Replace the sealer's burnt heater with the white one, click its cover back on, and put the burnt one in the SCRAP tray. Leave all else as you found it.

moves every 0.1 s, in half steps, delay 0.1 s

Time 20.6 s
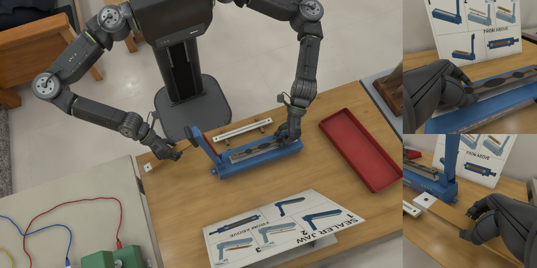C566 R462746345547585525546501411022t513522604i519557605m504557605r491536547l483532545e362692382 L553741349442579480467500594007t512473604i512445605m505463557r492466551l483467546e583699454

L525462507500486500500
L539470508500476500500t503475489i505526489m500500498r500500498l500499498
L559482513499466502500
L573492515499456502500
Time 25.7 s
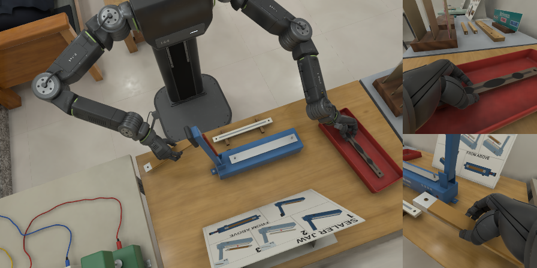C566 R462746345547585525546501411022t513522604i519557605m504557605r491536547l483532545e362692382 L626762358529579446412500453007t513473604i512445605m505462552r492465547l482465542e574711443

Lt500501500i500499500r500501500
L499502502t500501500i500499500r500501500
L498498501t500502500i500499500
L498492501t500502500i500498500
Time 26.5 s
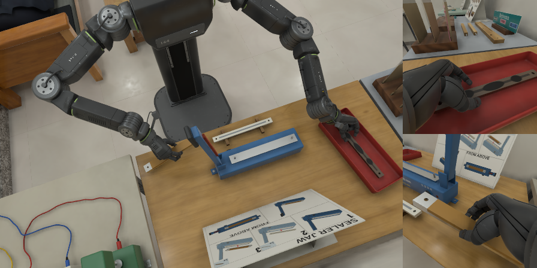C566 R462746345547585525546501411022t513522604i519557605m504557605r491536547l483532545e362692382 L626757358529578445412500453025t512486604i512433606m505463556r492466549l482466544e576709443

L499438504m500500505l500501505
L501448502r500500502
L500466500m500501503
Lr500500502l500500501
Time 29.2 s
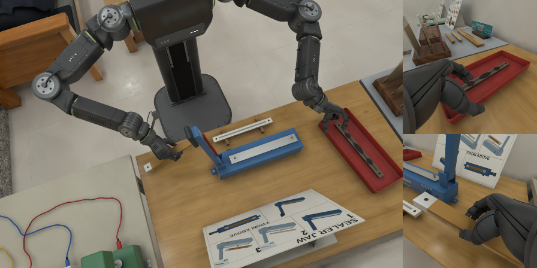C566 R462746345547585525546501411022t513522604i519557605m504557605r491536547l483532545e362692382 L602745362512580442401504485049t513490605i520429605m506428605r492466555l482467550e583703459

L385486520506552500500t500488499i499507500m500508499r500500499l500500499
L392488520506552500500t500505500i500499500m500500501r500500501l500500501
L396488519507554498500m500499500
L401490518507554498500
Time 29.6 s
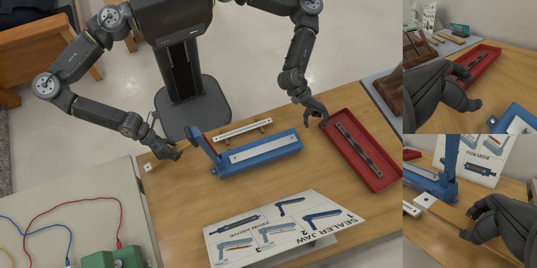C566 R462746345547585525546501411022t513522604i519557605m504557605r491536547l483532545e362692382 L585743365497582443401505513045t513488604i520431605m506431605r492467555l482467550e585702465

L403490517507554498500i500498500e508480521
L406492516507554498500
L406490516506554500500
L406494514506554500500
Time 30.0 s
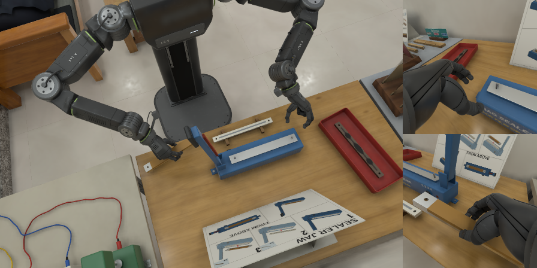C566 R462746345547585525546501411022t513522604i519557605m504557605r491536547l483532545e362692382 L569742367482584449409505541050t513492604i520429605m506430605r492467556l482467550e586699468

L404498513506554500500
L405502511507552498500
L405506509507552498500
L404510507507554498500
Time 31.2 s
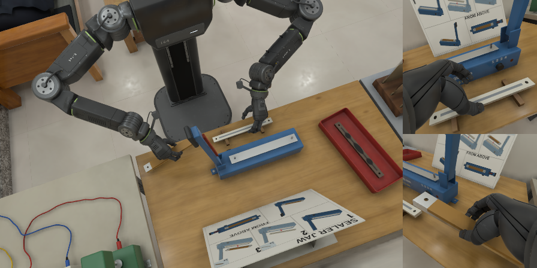C566 R462746345547585525546501411022t513522604i519557605m504557605r491536547l483532545e362692382 L527750370457589484465500594050t513492604i520429605m506430605r492467556l482467550e583703459

L489530503
L495518503
hold
hold
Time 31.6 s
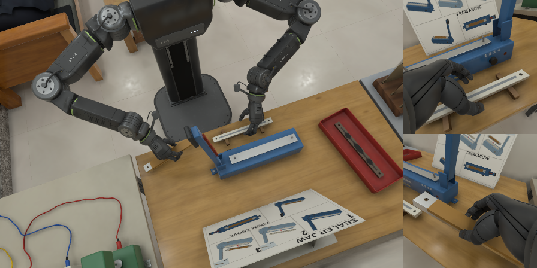C566 R462746345547585525546501411022t513522604i519557605m504557605r491536547l483532545e362692382 L525754370457589485467500594050t513492604i520429605m506430605r492467556l482467550e583704458

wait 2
L499504502t500494500i500505500m500505500
L500508500
L498516499500502500500i500505500m500505500
L498524499t500496500i500505500m500505500
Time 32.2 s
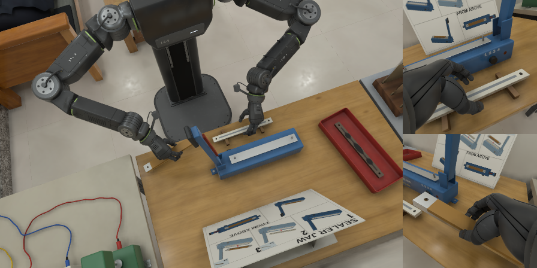C566 R462746345547585525546501411022t513522604i519557605m504557605r491536547l483532545e362692382 L525755370457589485467500594041t513487604i520434605m506434605r492467556l482467550e582705458

L496526499t500496500i500505500m500505500
L498526499i500505500m500505500
L498518499t500496500i500505500m500505500
L499510502t500496500i500505500m500505500
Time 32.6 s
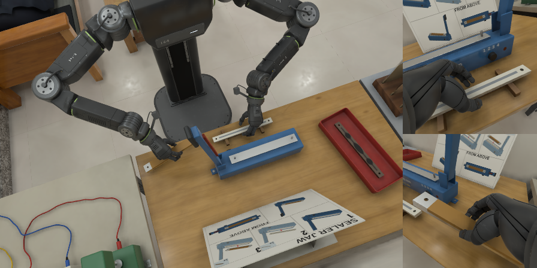C566 R462746345547585525546501411022t513522604i519557605m504557605r491536547l483532545e362692382 L525759369457589486468500595031t513483604i520439605m505439605r492467556l482467550e581707458

Li500505500m500505500
Lt500496500i500505500m500505500
Lt500496500i500505500m500505500
Li500505500m500505500
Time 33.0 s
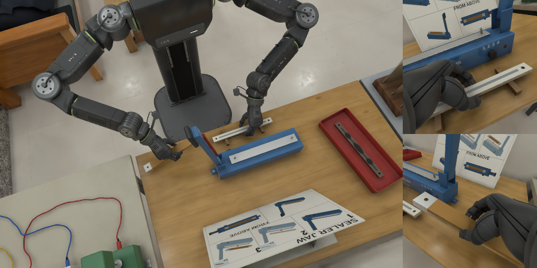C566 R462746345547585525546501411022t513522604i519557605m504557605r491536547l483532545e362692382 L525760369457589485468500595022t513479604i520445605m506445605r492467556l482467550e581707458

Lt499500500i500501500m500501500
Lt500490497i499505498m499504498r500500499l501500499
Lt502479494i499509497m499508496r500500497l501500498
Lt503473489i498513495m499512494
L499496502t503474490l501500498
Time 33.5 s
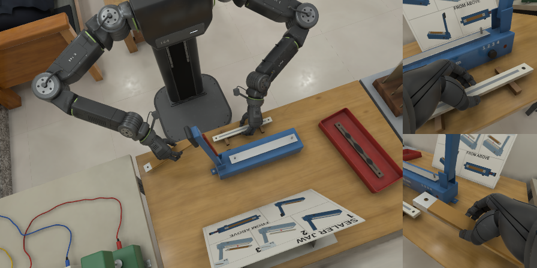C566 R462746345547585525546501411022t513522604i519557605m504557605r491536547l483532545e362692382 L525760370457589485468500595017t513477604i520447605m505447605r492467554l482467549e581707458

L499492502t503474490i498514495m500513494r500500498l501500498
L500480500r500500498
L502466501r500500498l500500498
L508446494r500500498l500500498
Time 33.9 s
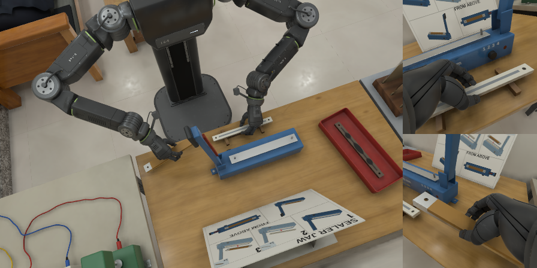C566 R462746345547585525546501411022t513522604i519557605m504557605r491536547l483532545e362692382 L525758369457589485468500595016t513476604i520448605m506447605r492467552l483467547e582707458

L517432486e512460493
L532422470r500500498l500500498
L543420452
L556424431
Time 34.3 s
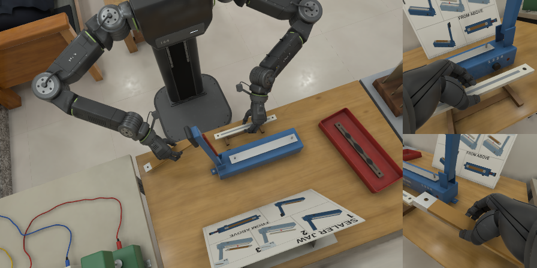C566 R462746345547585525546501411022t513522604i519557605m504557605r491536547l483532545e362692382 L529747365457589485468500595016t513476604i520448605m506447605r492467549l482467544e583700456

L561432414
L557444406r500499499l500499499
L552460411
L538480428
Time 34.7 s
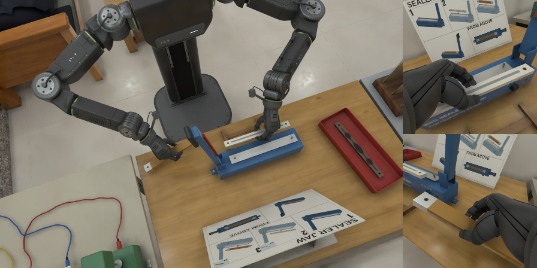C566 R462746344547585525546501411022t513522604i519557605m504557605r491536547l483532545e362692382 L538738351457589486468499595016t513476604i520448605m506447605r492466548l482466543e582696449

L527496450
L515508471r500499499l500499500
L508510488
L501508496
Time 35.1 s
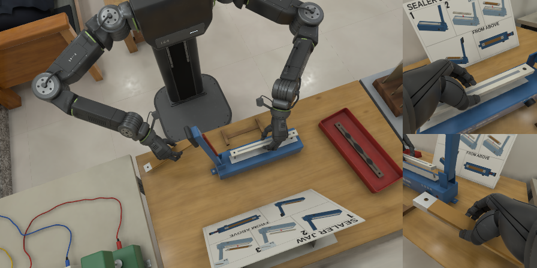C566 R462746345547585525546501411022t513522604i519557605m504557605r491536547l483532545e362692382 L542738345457589486468500595016t513476604i520448605m506447605r492465548l482466543e580696444

L499504502
Lt504474489r499499499
hold
hold
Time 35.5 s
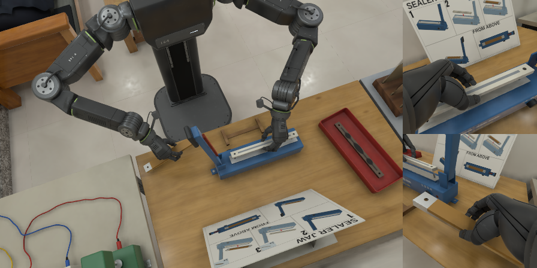C566 R462746345547585525546501411022t513522604i519557605m504557605r491536547l483532545e362692382 L542739345457589485468500595016t513476604i520447605m506447605r491464547l482465543e580696444

Lr500499500l501502502
hold
hold
Lt503474490l501501501
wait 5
L500500500499500502500
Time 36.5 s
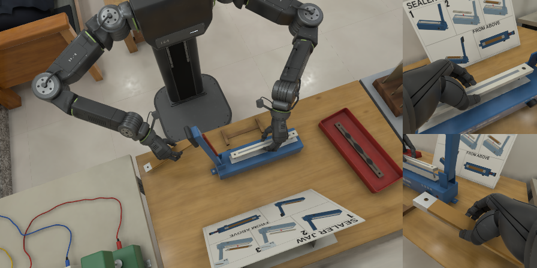C566 R462746345547585525546501411022t513522604i519557605m504557605r491536547l483532545e362692382 L542739345457589485468500595016t513476604i520447605m506447605r491464547l483468545e580697444

L501506498e499496496
L501510498
L503512497499500502500
L502510499
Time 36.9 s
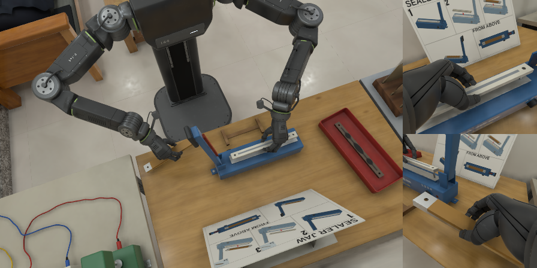C566 R462746345547585525546501411022t513522604i519557605m504557605r491536547l483532545e362692382 L542740344456589485468500595016t513476604i520447605m506447605r491464547l483468545e580696444

L502512501
L499510502
L499508502
L499504504
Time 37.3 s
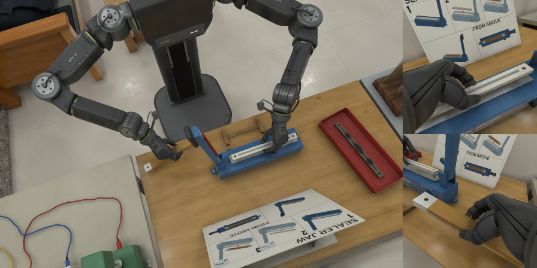C566 R462746345547585525546501411022t513522604i519557605m504557605r491536547l483532545e362692382 L542742344456588485468500595016t514476604i520447605m506447605r491464547l483468545e580697444

L498504506
hold
L498502506
L499504502
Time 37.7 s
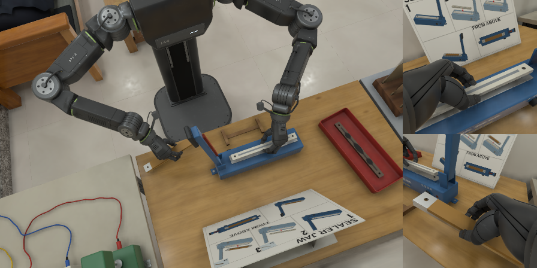C566 R462746345547585525546501411022t513522604i519557605m504557605r491536547l483532545e362692382 L542743344456588485468500595016t514476604i520447605m506447605r491464547l483468545e580697444

L501504498
L501506498
L499506502
L501506502
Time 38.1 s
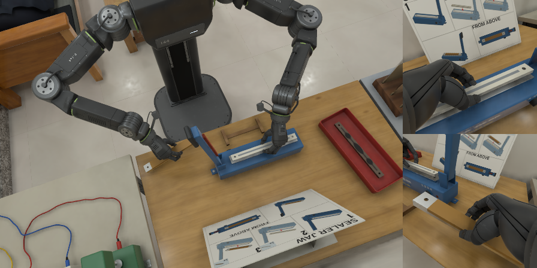C566 R462746345547585525546501411022t513522604i519557605m504557605r491536547l483532545e362692382 L542744344456588485468500595016t513477604i520448605m506448605r491464547l483468545e580698444

L501506502
L499504502
hold
hold
hold
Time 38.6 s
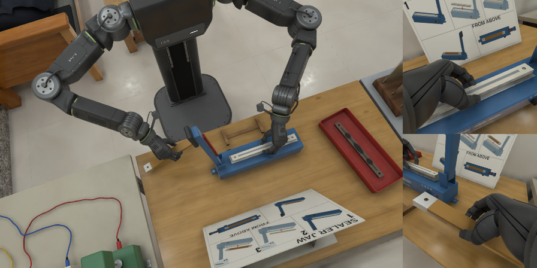C566 R462746345547585525546501411022t513522604i519557605m504557605r491536547l483532545e362692382 L542745344456588485468500595016t513477604i520448605m506448605r491464547l483468545e579698444

L499500502t501486496i499507498m499507497
L499498502t500499500i500500501m500501500
Lt500501500i500499500m500499500
L499496502t500501500i500498500m500498500
L499492502t500501499i500498499m500497500
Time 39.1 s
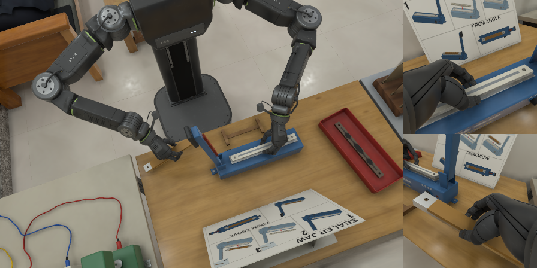C566 R462746345547585525546501411022t513522604i519557605m504557605r491536547l483532545e362692382 L542745344456588485468500595020t513479605i520447606m506447605r491464547l483468545e579698444

R501498502 L499486502t500502499i500497499m500497500
R512496508 L503474503t500507500i500491500m500491500r500502502l500500501
R528494512 L508460507498500501500t500512500i500486500m500487500r500501503l500500503
R554490522498502501500 L526446512493498502500t500515500i500483500m499483500r500502506l500500502
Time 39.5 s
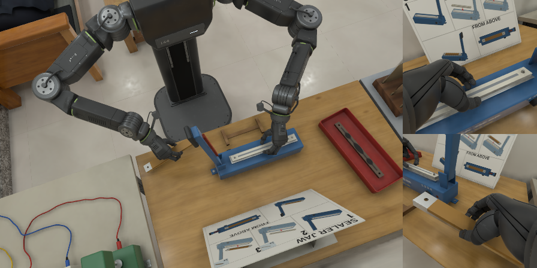C566 R463746345547585525546501411022t513522604i519557605m504557605r491536547l483532545e363693381 L542742344456589485468500595030t513483604i520441605m506441605r492465548l482468546e580697444

R583486531497502503500 L547440518488494505500t500512500i500487500m499486500l500500502
R609482541496502505500 L576444527484490506500r500500503
R627478548496502505500 L599452534479486508500r500500502l500500501
R637476551496504507500e621528438 L618458539476484512500r500500502l500500501
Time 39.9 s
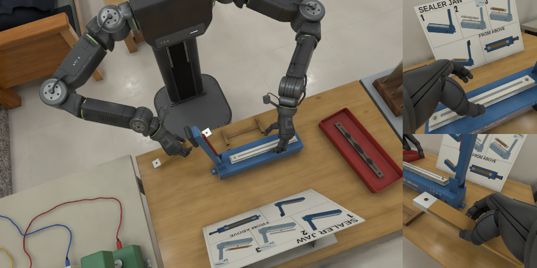C566 R475744349545586523545500411022t513522604i519557605m504557605r491536547l483532545e374697374 L550734346455586478464505593059t513496604i520425605m505425605r492466553l482468548e584694452

R641474550e634522442 L627464542472484510500
R641472544496504507500 L633466544471482512500
R642472536498504508500 L631468543472482510500l500499501
R643470524495504509500 L622470540472482510500
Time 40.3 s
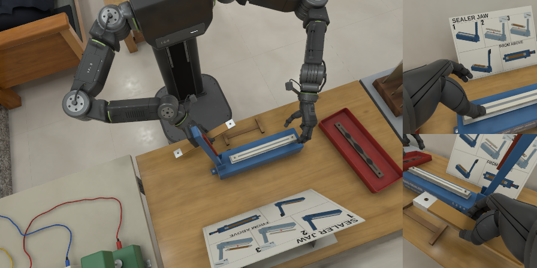C566 R498741357542588521543501410022t513522604i519557605m504557605r491536547l483532545e396700366 L570728352452579462456516588060t513497604i520425605m505424605r492466555l482468549e587692466

R645468512495506511500 L606474536476484510500
R646466502495506511500 L583478529481488507500
R644466493494506513500 L558484522486492504500
R637470480494506513500 L531490514
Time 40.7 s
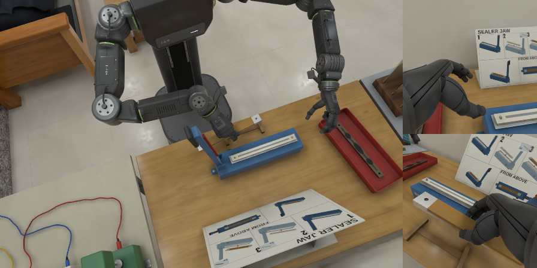C566 R521736359537591518541502409022t513522604i519557605m504557605r491536547l483532545e422698364 L587724357452571448448524582060t513497604i520425605m505424605r492466555l482467550e588692474

R627478467494508515500
R606492452491508516500 L501496502498498499500
R582506441491508516500
R556520446492506512500
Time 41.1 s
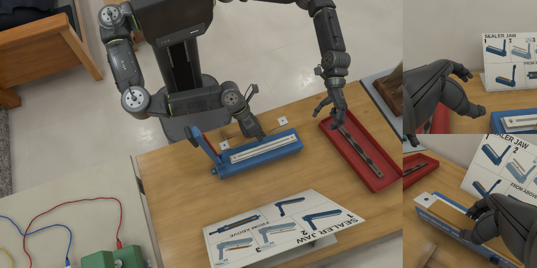C566 R541734353530594514537502407022t513522604i519557605m504557605r491536547l483532545e444693369 L590723358453569446446526580060t513497604i520425605m505424605r492466555l482467550e588692475

R532526455493504508500 L496496501
R514526473
R503520484498502501500
R498514493
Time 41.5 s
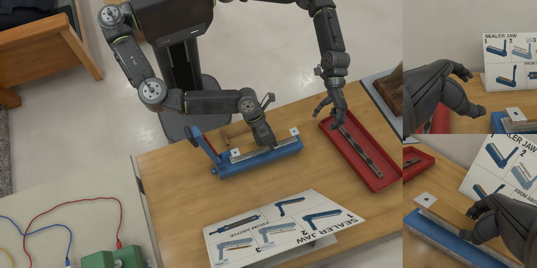C566 R547738347525596511535502406022t513522604i519557605m504557605r491536547l483532545e451693372 L590723358453569446446526580060t513497604i520425605m505424605r492466555l482467550e588692475

R496506499
hold
hold
hold
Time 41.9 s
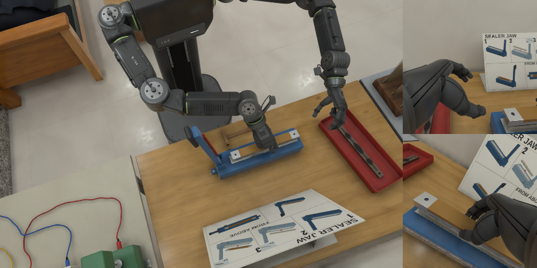C566 R547739346525596511535502406022t513522604i519557605m504557605r491536547l483532545e452694372 L590723358453569446446526580060t513497604i520425605m505424605r492466555l482467550e588692475

hold
hold
R494496500 L494498500
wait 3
R498498501 L496498501
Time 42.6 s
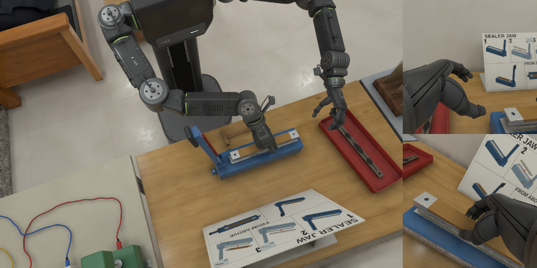C566 R547739346525596511535502406022t513522604i519557605m504557605r491536547l483532545e451693372 L590723358453569446446526580060t513497604i520425605m505424605r492466555l482467550e588692475

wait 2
R499502498504500501500
R499508496510498503500
R500512492515498505500
R500514492517498505500
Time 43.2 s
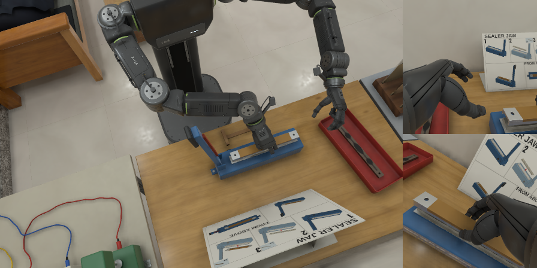C566 R547740345524596514535505406022t513522604i519557605m504557605r491536547l483532545e452694373 L590723358453569446446526580060t513497604i520425605m505424605r492466555l482467550e588692475

R500512492517500505500
R499510496517500505500
R498506501513500504500
R494504507
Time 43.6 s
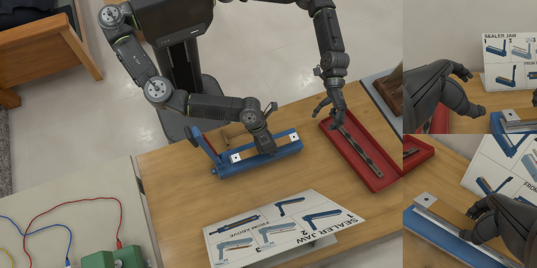C566 R547743344521595523535515408022t513522604i519557605m504557605r491536547l483532545e456694375 L590723358453569446446526580060t513497604i520425605m505424605r492466555l482467550e588692475

R493500510500500500500
R494500513494500498500
R495500511485500495500
R495502511476500491500
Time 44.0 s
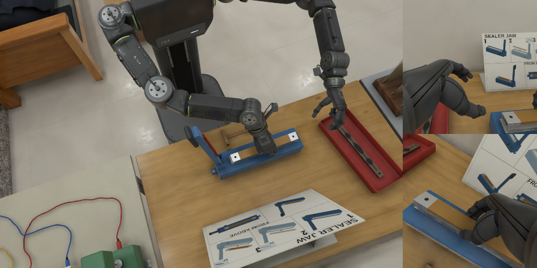C566 R547743346521595524535515408022t513522604i519557605m504557605r491536547l483532545e454694374 L590723358453569446446526580060t513497604i520425605m505424605r492466555l482467550e588692475

R496502507476500491500
R497504503481500492500
R498506501
R498508499
